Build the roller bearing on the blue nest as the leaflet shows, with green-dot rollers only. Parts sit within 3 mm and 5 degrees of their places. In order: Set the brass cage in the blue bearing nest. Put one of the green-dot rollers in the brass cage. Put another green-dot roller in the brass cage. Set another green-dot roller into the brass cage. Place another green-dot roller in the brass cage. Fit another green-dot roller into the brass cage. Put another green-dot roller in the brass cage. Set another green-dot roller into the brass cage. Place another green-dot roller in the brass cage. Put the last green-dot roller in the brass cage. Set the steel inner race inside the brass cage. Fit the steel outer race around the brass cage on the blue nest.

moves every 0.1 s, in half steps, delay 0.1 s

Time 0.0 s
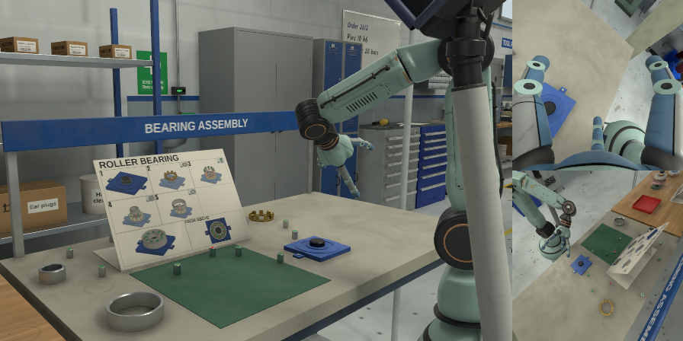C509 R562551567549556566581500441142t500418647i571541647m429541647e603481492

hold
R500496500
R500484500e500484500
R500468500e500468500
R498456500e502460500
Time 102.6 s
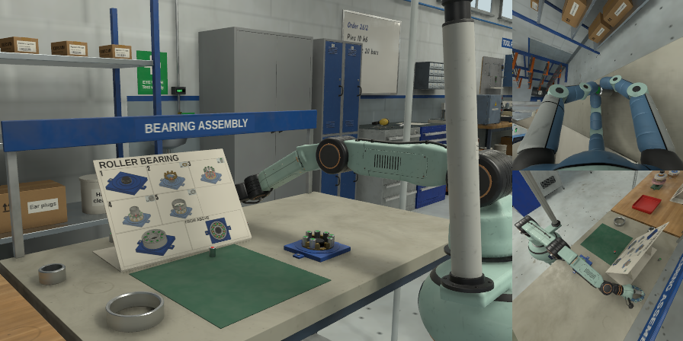C509 R443603640411541522540591490009t500492643i514504645m485504645e556543571

R500498500
R500490500
R504480500
R522470497498498500500
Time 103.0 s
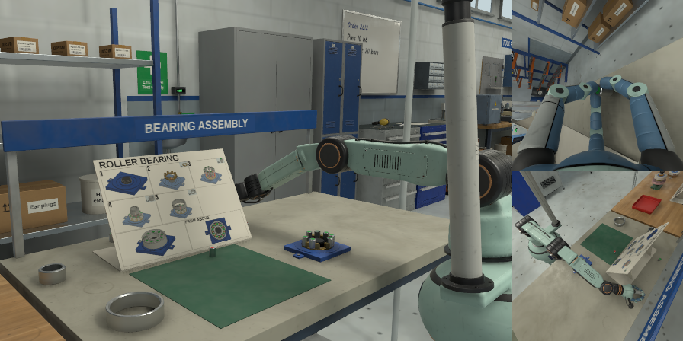C509 R443602640411541522540591490009t500492643i514504645m485505645e556542571

R543464493
R567464486498496500500
R582468480498494498500
R596478476498494498500
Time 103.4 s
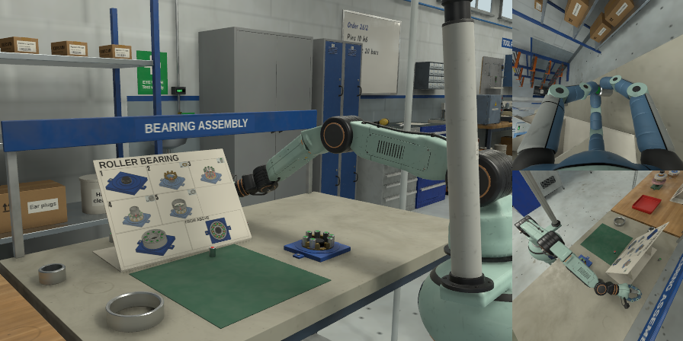C509 R452595639411540520539591490009t500492643i514504645m485505645e560526572

R600490474
R601500472498494500500i490498496
R601504470
R601506470498494498500
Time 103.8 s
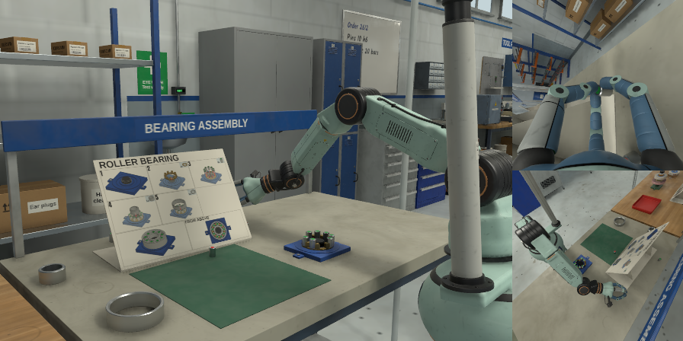C509 R476592633410541517539591491009t500492643i514504645m485505645e572505573

R601506468498494498500
R599504466500494500500
R599504466500494500500
R601504466498494498500
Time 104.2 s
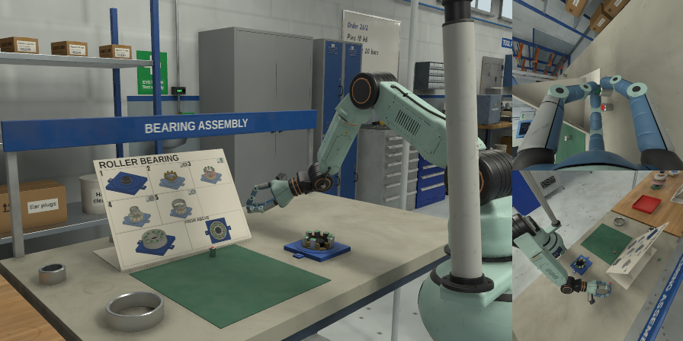C509 R499593626410541514540591492009t500492643i514504646m485505645e582496573

R597504468498494498500
R587506471500494500500
R574512475502494500500
R556522481502494500500
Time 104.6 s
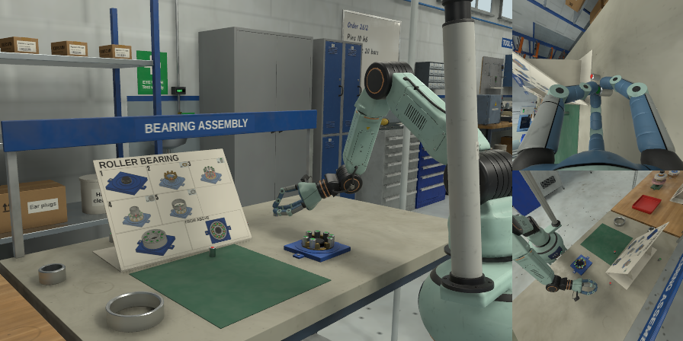C509 R517594620410541512540591493009t500492643i514504646m485505645e589492574

R539528487
R519528494500496500500
R506524499
R500522500
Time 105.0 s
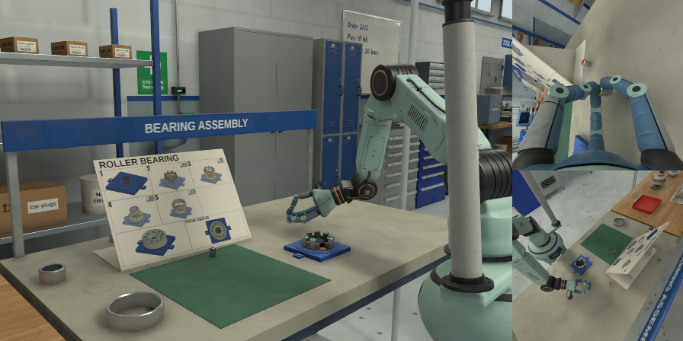C509 R526600617409541509541591495009t500492643i514504646m485505645e593495578

R500518500
R500512500
R500508500
hold
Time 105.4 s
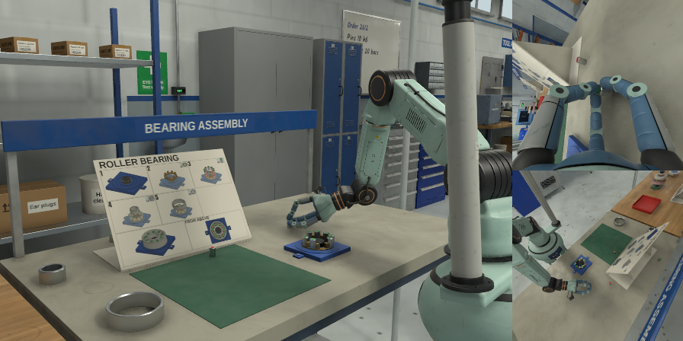C509 R526603617409541509541591495009t500492643i514504646m485505645e593497579

Ri489499496
hold
hold
R500500500i495499498m505499498
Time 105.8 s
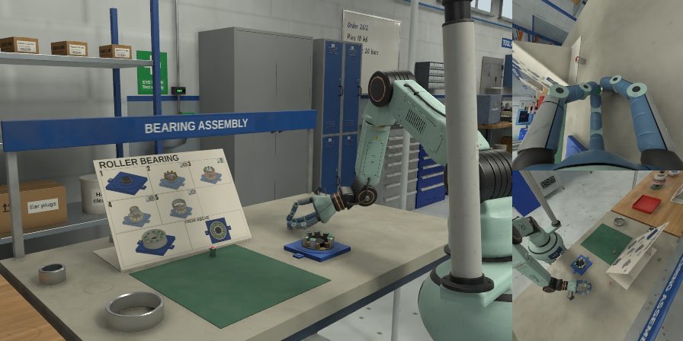C509 R526603617409541509541591495009t500492643i514505646m485505645e592497579

R500502500i500499500m501500500
Rt500498500i502501500m498501500
Rt500495501i504502500m497502500
Rt500486502i509507500m491506500
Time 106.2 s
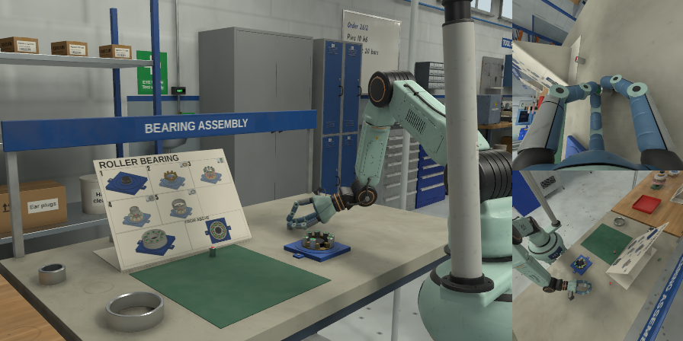C509 R526604617409541509541591495011t500492643i516505646m484505646e592498580

Rt500483502i511509500m489509500
Rt500485502i508508500m492508501
Rt500491502m496505501
Rt500495501
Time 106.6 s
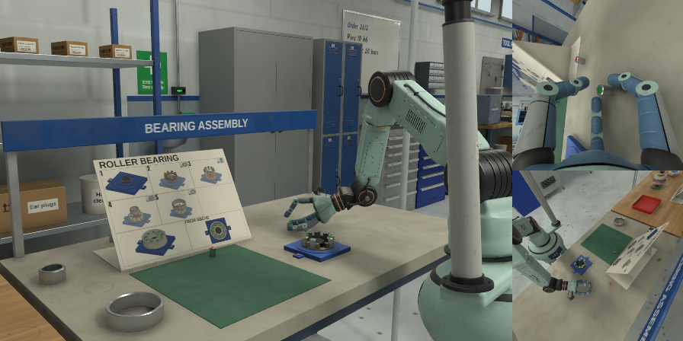C509 R526604617409541509541591495038t500475645i525513646m475513646e592498580

hold
R500498500
R500488500
R500474500500500498500
R500464500501498492500
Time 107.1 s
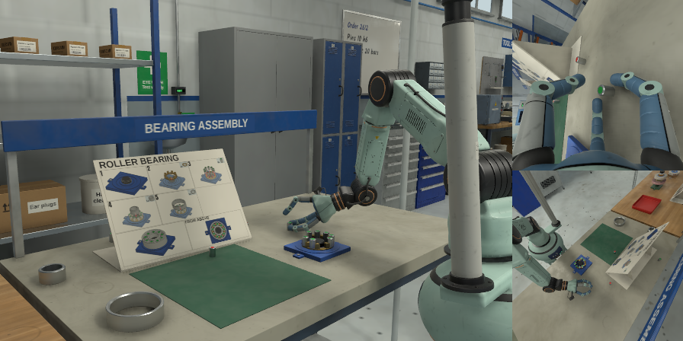C509 R526603617409541509541591495044t500470646i526515646m474514647e593497579

R500458498502494486500
R498464498501492478500
R496476500502490470500
R496488500504488465500
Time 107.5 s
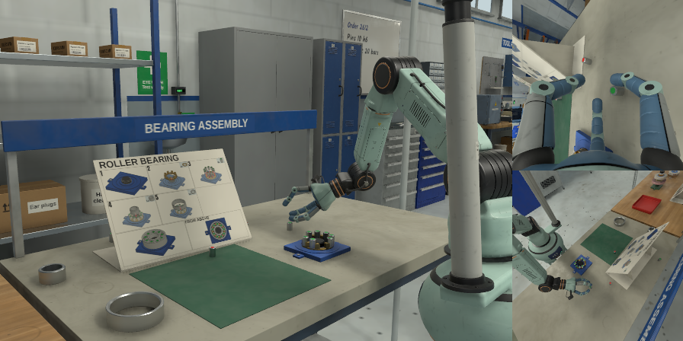C509 R526595617414550506550586498044t500470646i526515646m474515647e594488572

R498494502504488465500
R498498500502488466500
R496498500502488468500
R496500500504488467500
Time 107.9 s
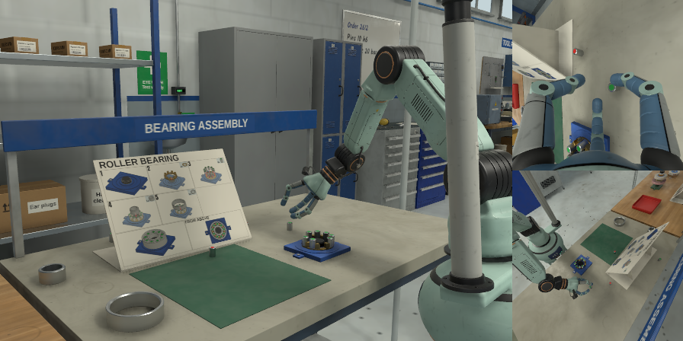C509 R526594617431573500573568507044t500470646i526515646m474515647e591481565

R496498500504488465500
R496498500504488465500
R496500500504488467500
R496502500504488467500
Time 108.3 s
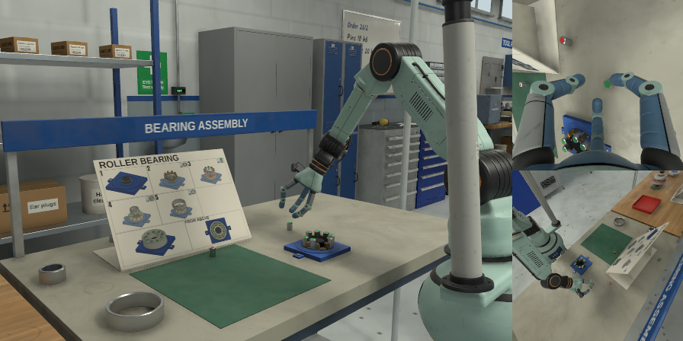C509 R526594617452588498586548516044t500470646i526515646m474515647e587481562

R496502498504488465500
R496500498504488465500
R496500500504488465500
R496504500504490465500
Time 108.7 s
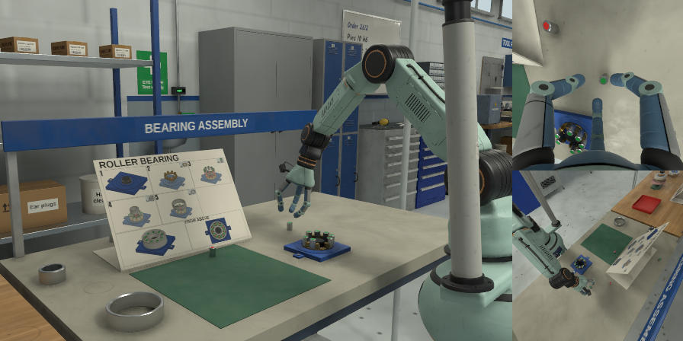C509 R525594617476597498594524526044t500470646i526515646m474515647e581483561

R496506498504490467500
R496506498503490473500
R498508500502492482500
R500506500501496490500
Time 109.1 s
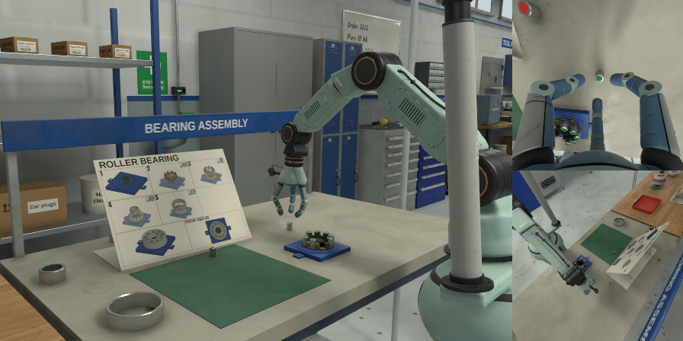C509 R525595617498600499594502533044t500470646i526515646m474515647e575488561

hold
hold
R500516500t500504500i496499500m505498500
R500534500
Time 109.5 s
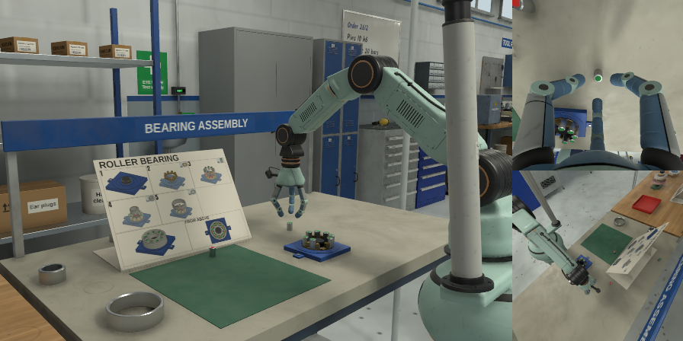C509 R526596617501600500594500534044t500470646i526515646m474515647e575489561

R500536500t500504500i497498500
R500530500t500504500i497498500m505497500
R500518500t500504500i497498500m504497500
R500510498t500504500i497498500m504497500
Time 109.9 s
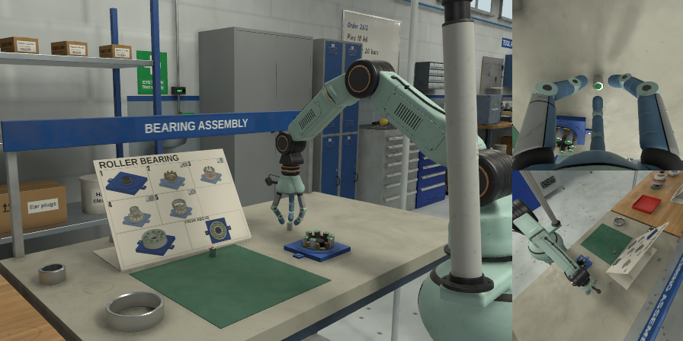C509 R525603617501600500594500534033t500476646i522513646m480512647e573492563

Rt500504501i497498501m505497500
Rt500504501i497498501m505498500
Rt500505500i496498500m505498500
Rt500506500i495497500m505497500
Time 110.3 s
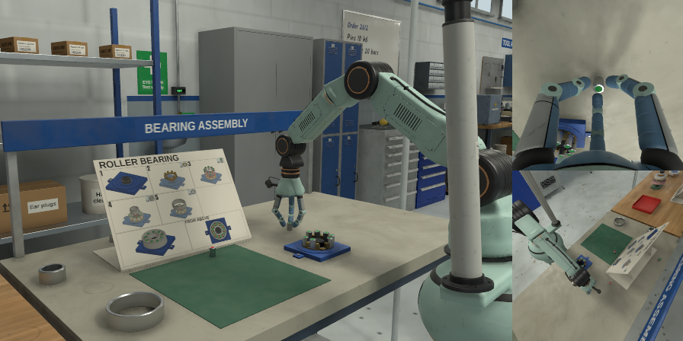C509 R525604617500600500594500534024t500480647i519511647m484509647e573492563

Rt500506500i495497500m505497500
Rt500505500i495497500m505497500
R500498500t500502499i498499499m502499499
R500486500t500505497i493496496m507496496
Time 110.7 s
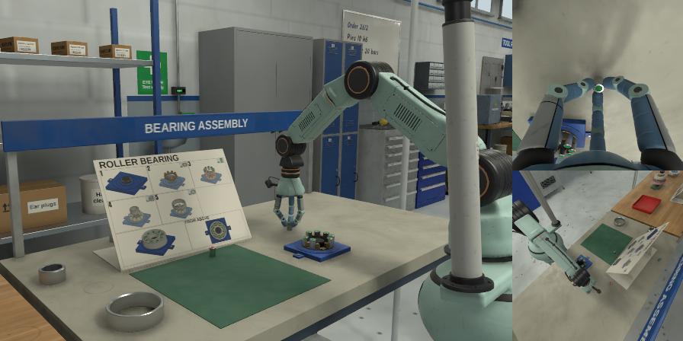C509 R525604617500600500594500534015t500485648i516509648m488507648e573492563

R500468498t500509495i488493493m512493492
R502448484500496500500t500511494i485492492m515491491
R506434465500490500500i486492492m514492491
R509446437500486500500
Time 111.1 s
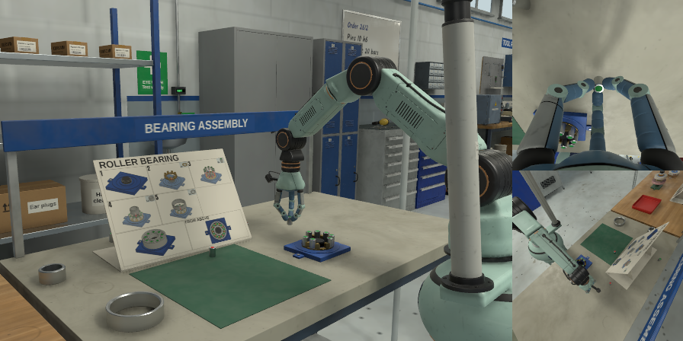C509 R526597616500600500594500535013t500486646i515508647m489506647e574488561

R511466410500482500500
R514484398500480500500m513493492
R516494395500478500500
R516500397498478500500
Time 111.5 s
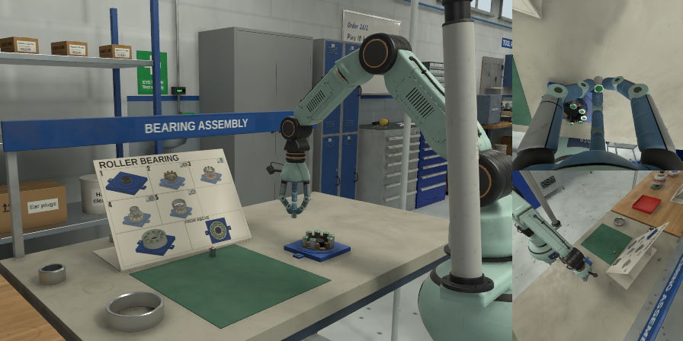C509 R528589598500600501588500547012t500487646i515508646m489506646e579475549

R514502400498478500500
R512508412498480498500
R510516428498482498500
R505522459498484500500
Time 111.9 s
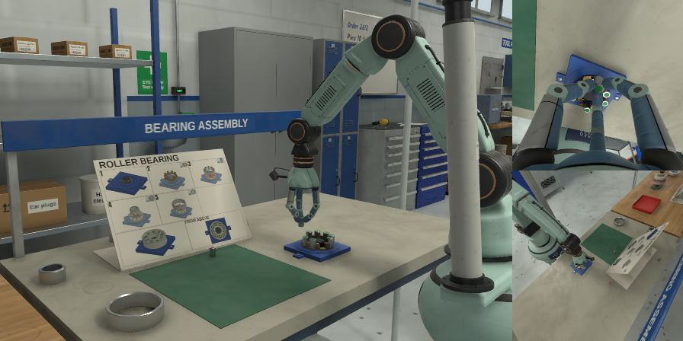C509 R532590576500600501579500561012t500487646i515508646m489506646e583468538

R502524486500488500500
R500516500500494500500
hold
hold
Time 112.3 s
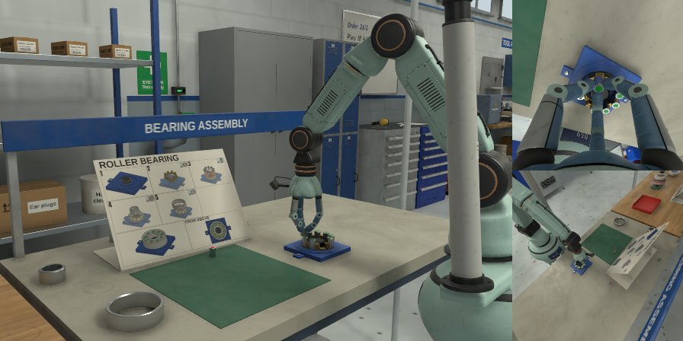C509 R532594571500600500573500568012t500487646i515508646m489506646e582468537

hold
R500504500
R500508500
R502514500
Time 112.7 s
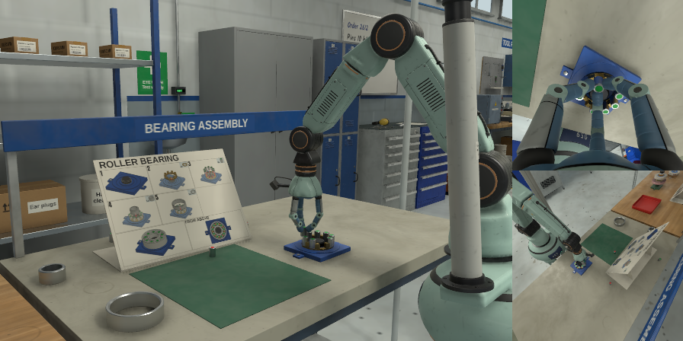C509 R532595571500600500573500568012t500487646i515508646m489506646e582469538

R502518500
R500516500
R500514500
Rm514494492
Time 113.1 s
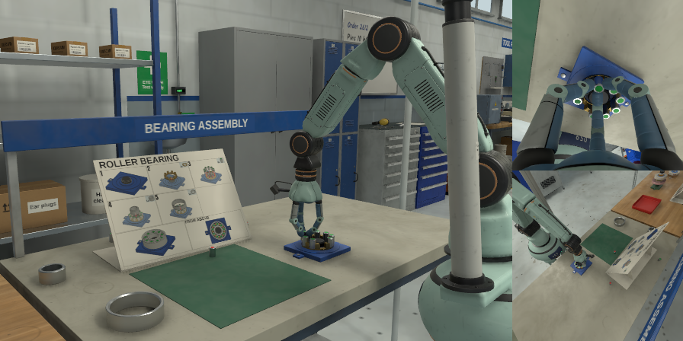C509 R533598571500600500573500568012t500487646i515508646m489506646e580470539

R500502500
hold
hold
Rt500505498i493496497m507497497
R500502500t500499500i499500500m500499500
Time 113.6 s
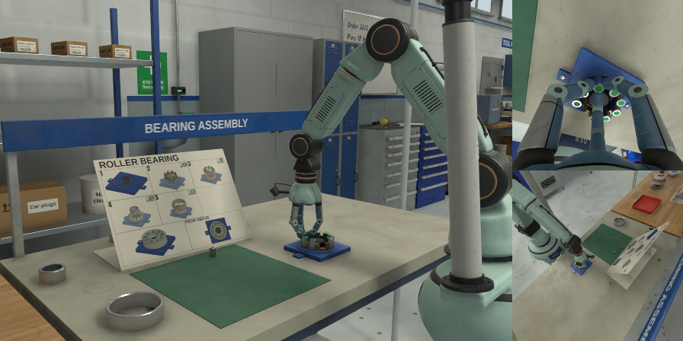C509 R532599571500600500573500568012t500487646i515508646m489506646e580470539

Rt500498500i502501500m498501500
Rt500496500i503502500m497502500
Rt500490499i509505499m490507499
Rt500486500i513507500m485509500
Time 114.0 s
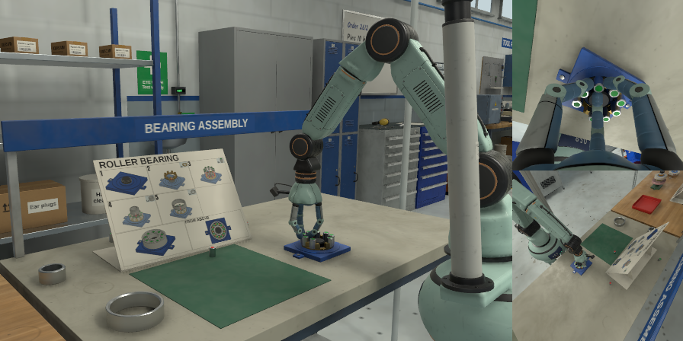C509 R532599571500600500573500568017t500484646i517510647m487507647e580470539

Ri508505500m488507500
hold
R500498500m498501500
R500488500
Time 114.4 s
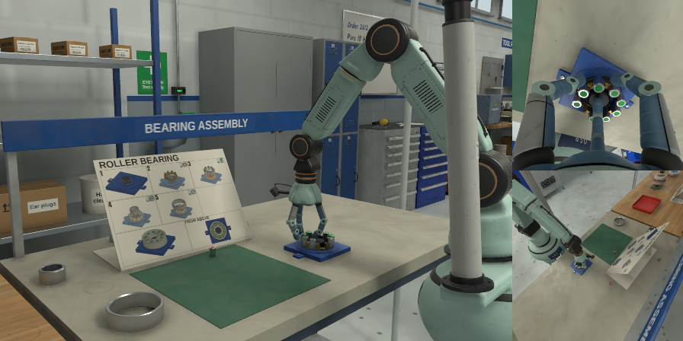C509 R532599571500600500573500568044t500471646i526515647m474515646e580471539

R500474500
R500456500
R500446500
R500454500
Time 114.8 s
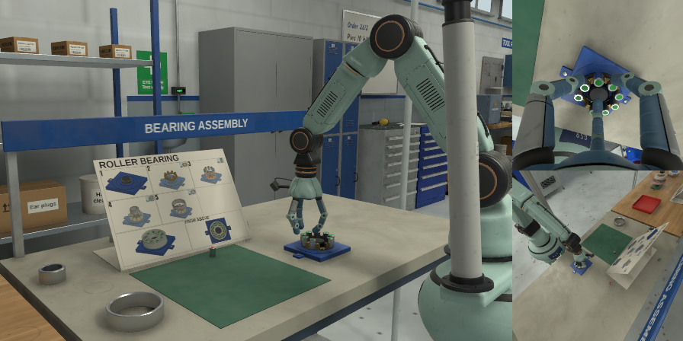C509 R533594571500600500573500568044t500470646i526515647m474515647e582468537

R498470500
R498486500
hold
hold
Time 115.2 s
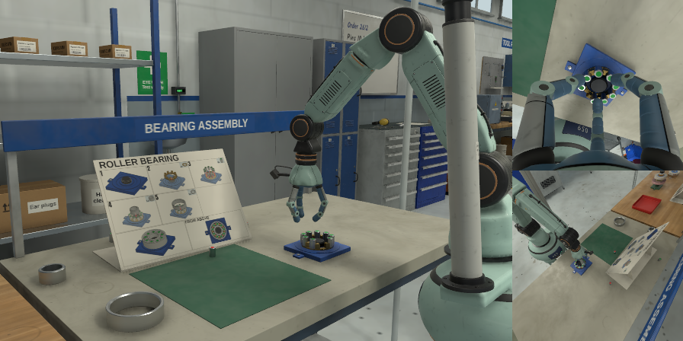C509 R532586571500600500573500568044t500470646i526515647m474515647e586465535

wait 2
B500502500
B500506500
B500509500
B500512500
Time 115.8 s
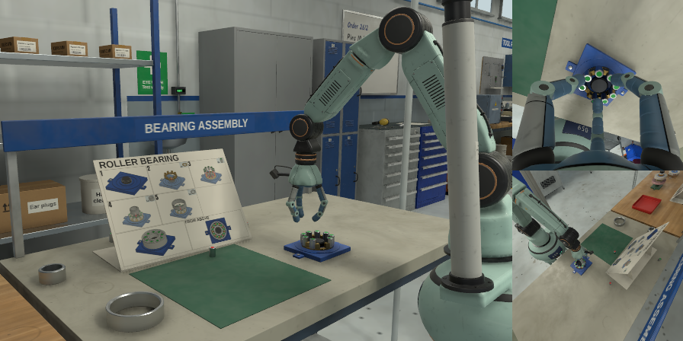C509 R532586571500600500573500568044t500470646i526515647m474515647e585465534

B500515500
B499517500
B499520500
B500522501
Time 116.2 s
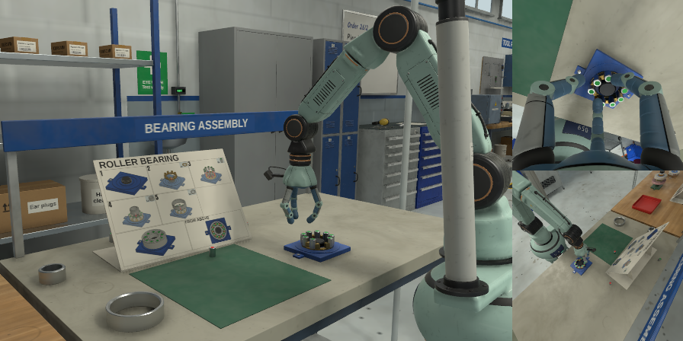C509 R527586566500600500573500568044t500470646i526515647m474515647e581465530

B500525501
B499527500
B499529500
B500531500
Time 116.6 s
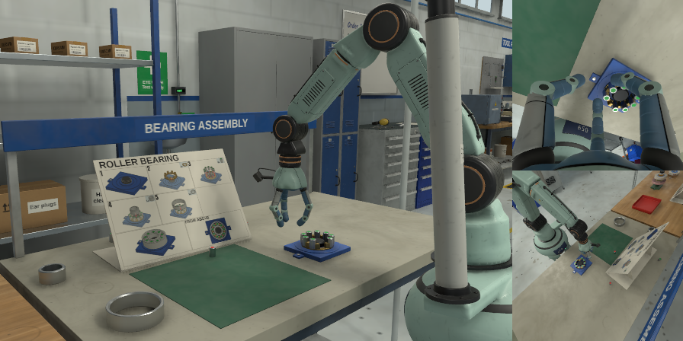C509 R519586559500600500573500568044t500470646i526515647m474515647e573465522

B500532500
B499534500
B499536501
B499537501
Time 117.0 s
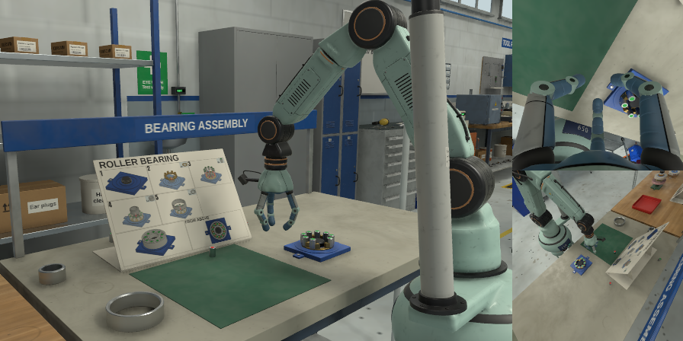C509 R509586549500600500573500568044t500470646i526515647m474515647e563465512

B499538500
B500538500
B500538501
B499539501
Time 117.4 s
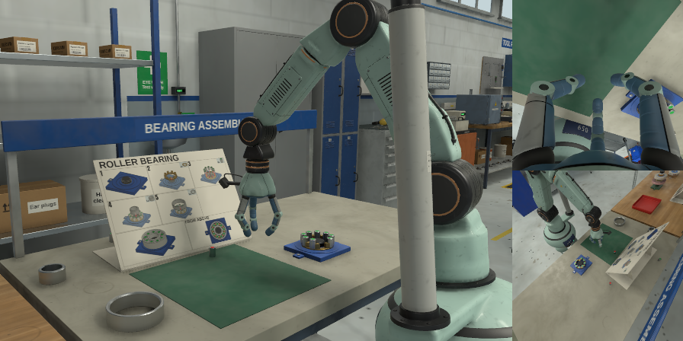C509 R496586535500600500573500568044t500470646i526515647m474515647e548465497

B499539500
B499538500
B499538500
B499538500
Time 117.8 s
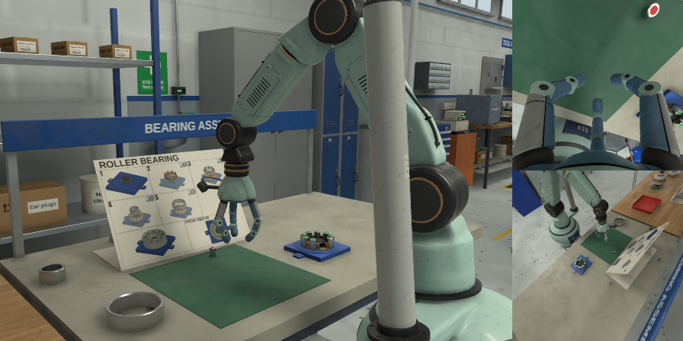C509 R485586524500600500573500568044t500470646i526515647m474515647e538465488

B500537501
B500536501
B499534500
B499533500
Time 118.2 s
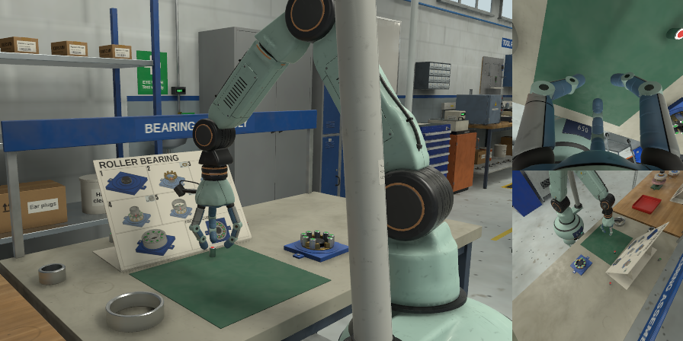C509 R473586513500600500573500568044t500470646i526515647m474515647e527465477

B500531500
B500529500
B499527501
B499525501
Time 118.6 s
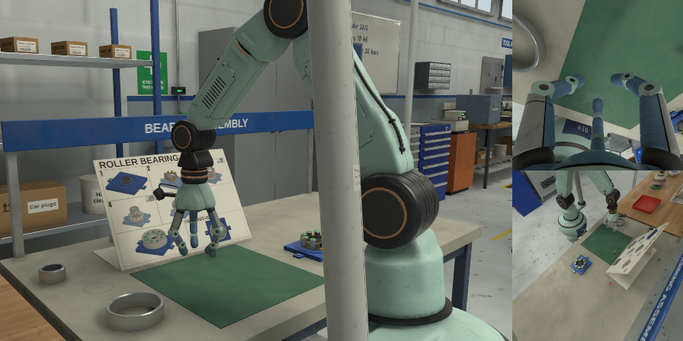C509 R462586502500600500573500568044t500470646i526515647m474515647e515465465

B500522500
B500520500
B500517500
B500515500
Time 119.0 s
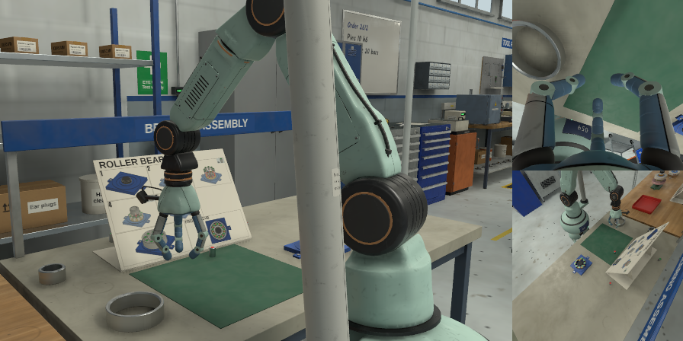C509 R456586496500600500573500568044t500470646i526515647m474515647e509465460

B499512500
B499509500
B500506500
B500503500
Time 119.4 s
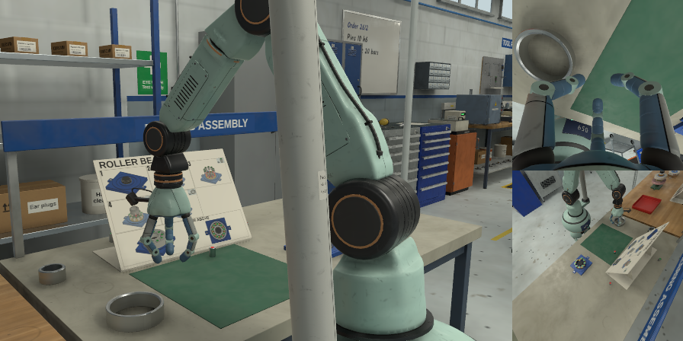C509 R452586492500600500573500568044t500470646i526515647m474515647e506465456

hold
hold
R494498503501500506500
R487498508501500512500t500505499i493495498m507496498
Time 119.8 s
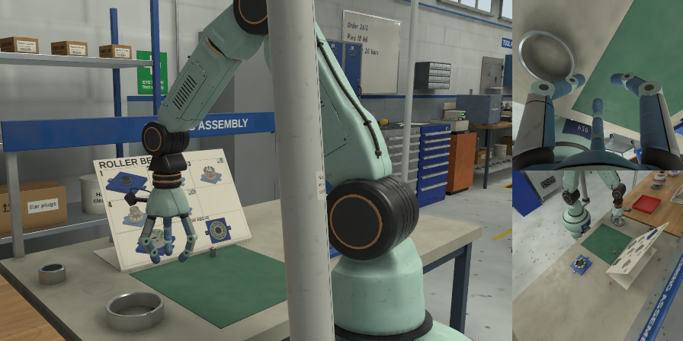C509 R451586491500600500573500568044t500470646i526515647m474515647e505465455

R475496513504500520500t500503500i497498500m503498500
R466496516507500527500t500508498i490494497m510494497
R460494519510498531500t500499501i500501501m499500501
R456494523514498533500t500499501i502501501m498501501
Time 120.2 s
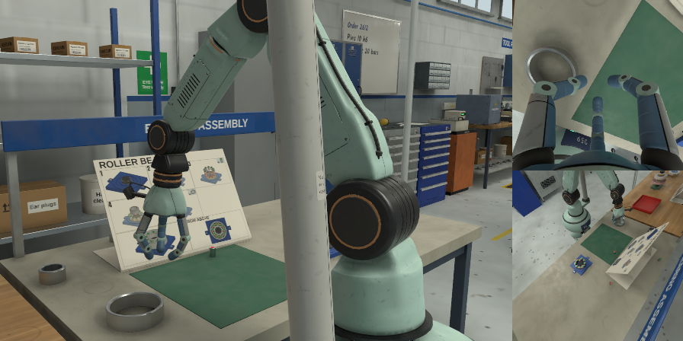C509 R444585494483598504572510569031t500476645i520511645m480512645e507464455

R451494526518498532500
R449494526522498530500
R449494526525500525500
R449494528527500523500
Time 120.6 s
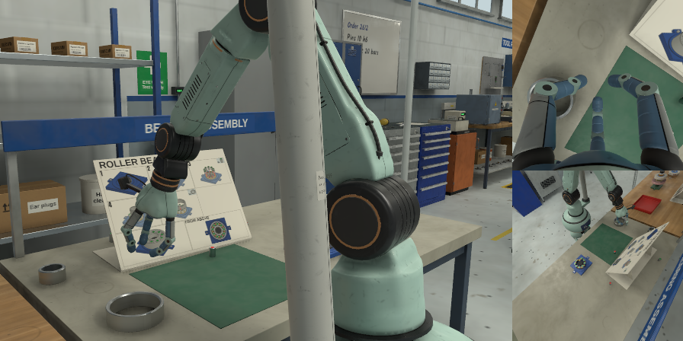C509 R433584500461590517568516572037t500473647i523513647m477513647e506465455

R447496528528500519500
R447496528532502514500
R447494526533502510500
R447494528535504506500
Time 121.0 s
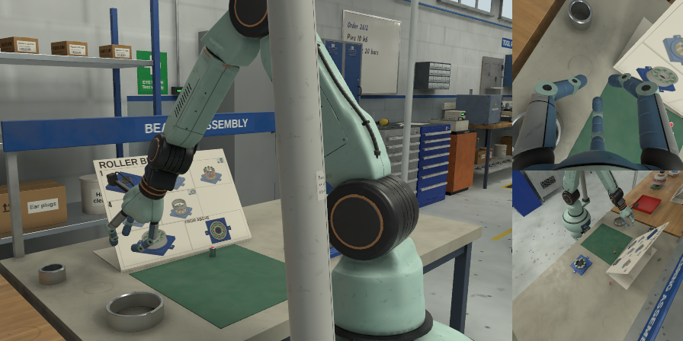C509 R422583506450580533566511574038t500473647i523513647m477513647e502467456

R447496532536508502500
R449498532538508499500
R451500532536510498500
R452500534534512496500
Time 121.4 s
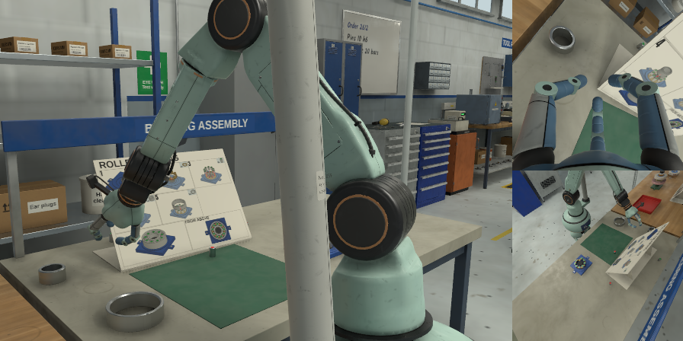C509 R410581515451566558570490571038t500473647i524513647m477513647e490475456

R456500533534516494500
R458502535533518492500
R460504535529520490500
R464504537527522489500
